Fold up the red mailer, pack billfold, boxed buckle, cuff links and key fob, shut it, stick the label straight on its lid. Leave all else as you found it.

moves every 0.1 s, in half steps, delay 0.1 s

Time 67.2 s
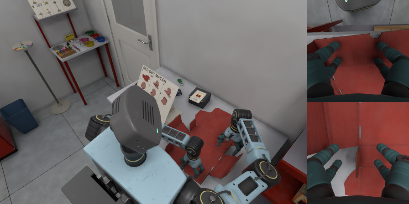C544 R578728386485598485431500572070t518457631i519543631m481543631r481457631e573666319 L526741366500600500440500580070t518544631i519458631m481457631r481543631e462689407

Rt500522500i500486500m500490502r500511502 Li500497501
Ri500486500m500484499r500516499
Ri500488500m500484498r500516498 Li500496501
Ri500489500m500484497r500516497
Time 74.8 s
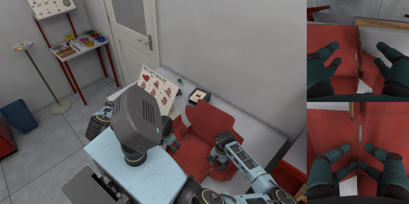C544 R560738369500600500431500572025t518479631i519520631m481507625r481493625e579672296 L500729396510599509431500572064t518539631i519459631m481459631r481541631e426680425

Lt500480500i500513500m500516499r500484499
Lt500487500i500512500m500516498r500484498
Lt500493499i500512499m500516497r500484497
Li500512499m500516496r500484496
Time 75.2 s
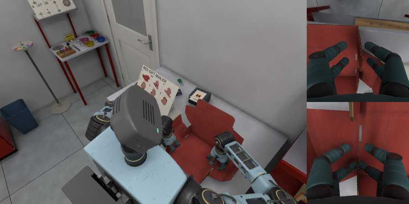C544 R560738369500600500431500572025t518479631i519520631m481507625r481493625e579672296 L500729396510599509431500572027t518518632i519475632m481478630r481522630e426680425

Lm500515495r500485495
Lm500515494r500485494
Lm500514493r500486493
Lm500514492r500486492
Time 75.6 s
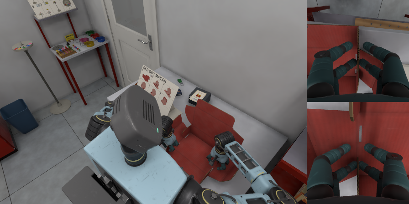C544 R560738369500600500431500572025t518479631i519520631m481507625r481493625e579672296 L500729396510599509431500572018t518517631i519483631m481493625r481508626e426680425

Lm500514492r500486492
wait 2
L505504507491502509500
L512510517482504518500
L521510526475504528500
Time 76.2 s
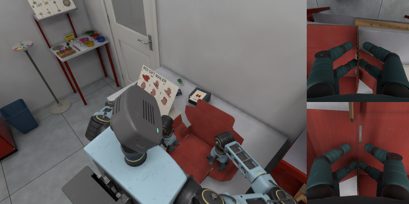C544 R560738369500600500431500572025t518479631i519520631m481507625r481493625e579672296 L501730397506600506431500573018t518517631i519483631m481494625r481507625e428679425

L524510527471502532500
L528512529470502534500
L531512528469500532500
L531518528477500524500m500512494
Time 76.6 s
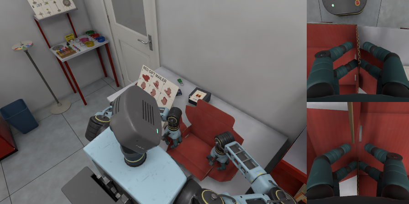C544 R560738369500600500431500572025t518479631i519520631m481507625r481493625e579672296 L505730401488599489432500574018t518517631i519483631m481494624r481508625e437679425

L529524527485500517500
L528532525
L526536524
L523542522
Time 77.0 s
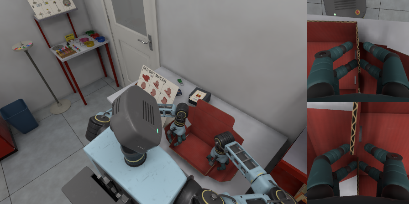C544 R560738369500600500431500572025t518479631i519520631m481507625r481493625e579672296 L510734406481597483432500574018t518517631i519483631m481494624r481508625e444679423

L518542518
L510532512
hold
hold
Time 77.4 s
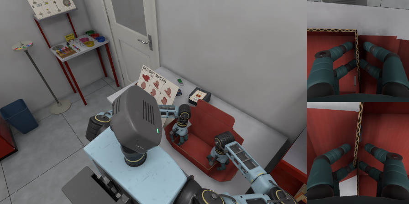C544 R560738369500600500431500572025t518479631i519520631m481507625r481493625e579672296 L512739408481597483432500574018t518517631i519483631m481494624r481508625e447680422

hold
hold
hold
Rt500517498i500488498
Rt500523492i500485495
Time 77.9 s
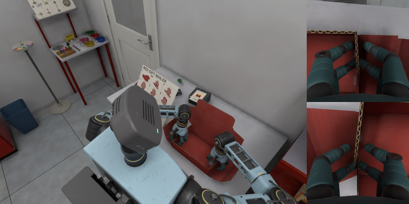C544 R560738369500600500431500572019t518482631i519518631m481507625r481493625e579672296 L512739408481597483432500574018t518517631i519483631m481494624r481508625e446680422

Rt500523491i500485495
Rt500521489i500485493
Rt500521487
Rt500522483i500485493
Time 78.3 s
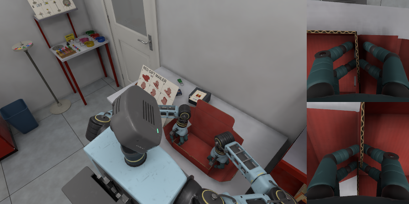C544 R560738369500600500431500572000t518500626i519513630m481507625r481493625e579672296 L512739408481597483432500574018t518517631i519483631m481494624r481508625e446680422

Rt500522482i500483492
Rt500521482m500488493r500513493
hold
hold
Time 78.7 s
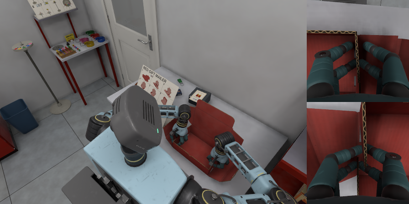C544 R560738369500600500431500572000t518503624i519516630m481507624r481493625e579672295 L512739408481597483432500574018t518517631i519483631m481494624r481508625e446680422

hold
R500504500511500487500 Lm500487508r500511507
R498504499518500477500 Lm500484509r500513508
R498508499517500479500 Lm500483508r500515507
R496510498511500487500 Lm500494502r500512505
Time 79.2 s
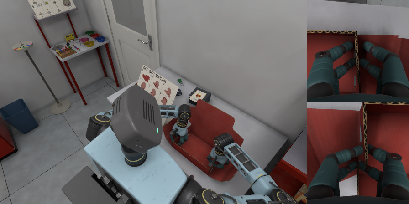C544 R560738369507600507431500572000t518505623i519518630m481507624r481493625e579672293 L512739408481597483432500574018t518517631i519483631m481484631r481513630e447680422

R498510499 Lm500501499r500511504
L497498501501500498500r500510503
R498508499 L501476503506500492500m500503499
L504448502514500485500
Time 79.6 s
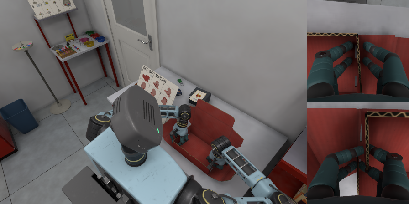C544 R560739369510599510431500572000t518506622i519519631m481507624r481493625e579672292 L512739408482597483433500574018t518517631i519483631m481481631r481520633e446680422

L505426503519500478500r500500499
L506416501521502475500r500495498
L504410506518502473500r500493498
L499406511511500468500r500495498
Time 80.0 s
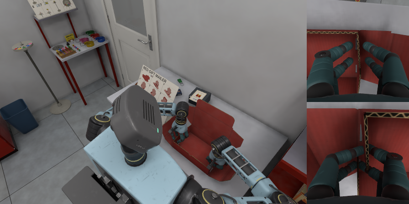C544 R560739369510599510431500572000t518506622i519519631m481507624r481493625e579672292 L514727409494600494433500574018t518517631i519483631m481483631r481521632e441676426

L492400521502500463500
L486402524495500460500
L488428521493502470500
L492462512
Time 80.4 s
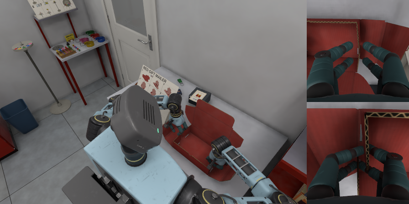C544 R560739369510599510431499572000t518506622i519519631m481507624r481493625e579672292 L513711412515599496434513574018t518517631i519483631m481483631r481517631e430671429

hold
hold
hold
hold
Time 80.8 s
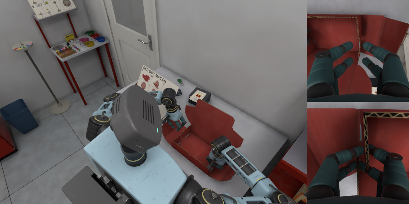C544 R560739369510599510431499572000t518506622i519519631m481507624r481493625e579672292 L513708413520598494435517574018t518517631i519483631m481483631r481517631e429671430

hold
Lt500512500i500490500m500490500r500487496
Lr500485494
Lt500509500i500490500m500490500r500485494
Lm500495500r500486493
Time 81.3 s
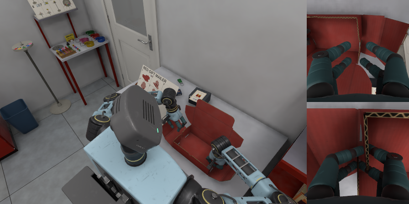C544 R560739369510599510431500572000t518506622i519519631m481507624r481493625e579672292 L513708413520598494435517574035t518527631i519476631m481475631r481506627e429671430

Lr500486492
Lr500487491
Lr500488490
Lr500489490
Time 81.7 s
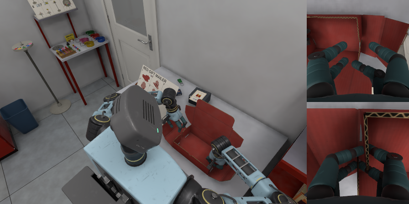C544 R560739369510599510431500572000t518506622i519519631m481507624r481493625e579672292 L513708413520598494435517574040t518528631i519472631m481472631r481491618e429671430

Lr500491491
Lr500494492
Lr500496494
Lr500498494
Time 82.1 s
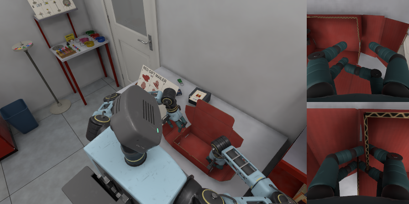C544 R560739369510599510431500572000t518506622i519519631m481507624r481493625e579672292 L513708413520598494435517574040t518528631i519472631m481472631r481481608e429671430

Lr500498495
Lr500499495
L478496514497502492500r500499495
L443492539491504478500r500499495
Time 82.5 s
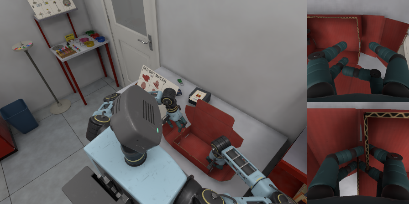C544 R560739369510599510431500572000t518506622i519519631m481507624r481493625e579672292 L513708413520598494435517574040t518528631i519472631m481472631r481479602e428671430

L410490565485506466500r500499495
L391490578484506461500r500500495
L395502578483506463500r500500495
L412522571486506469500r500500495
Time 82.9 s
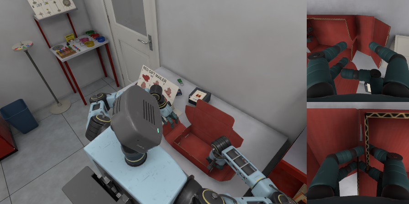C544 R560739369510599510431500572000t518506622i519519631m481507624r481493625e579672292 L499707423537592485443535574040t518528631i519472631m481472631r481478596e400663426

L434544559487504476500r500500494
L450562549490504484500r500500494
L459572542490502488500r500500494
L463576540491502491500r500500494
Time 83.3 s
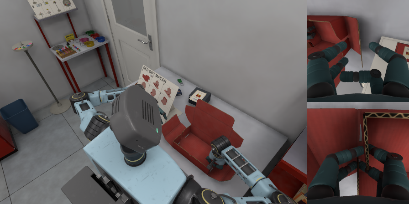C544 R560739369510599510431500572000t518506622i519519631m481507624r481493625e579672292 L488714433549584477451548573040t518528631i519472631m481472631r481478590e389657421

L469564532492502494500
L480540519495502496500
L497530501497502496500
L515538483495502496500
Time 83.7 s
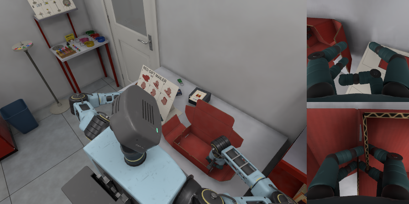C544 R560739369510599510431500572000t518506622i519519631m481507624r481493625e579672292 L483724438552581473454553571040t518528631i519472631m481472631r481479585e389659420

L528552469491502491500
L534558461487504489500
L536542458486504487500
L538512458486504487500
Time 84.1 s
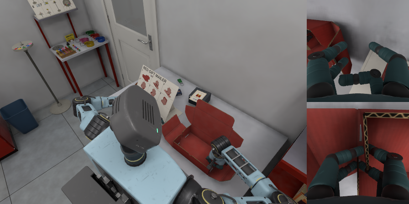C544 R560739369510599510431500572000t518506622i519519631m481507624r481493625e579672292 L488732433555577467458559569040t518528631i519472631m481472631r481479585e392666420

L534484461486504487500
L534466463486504487500
L534460463486504487500
L534462461486504489500
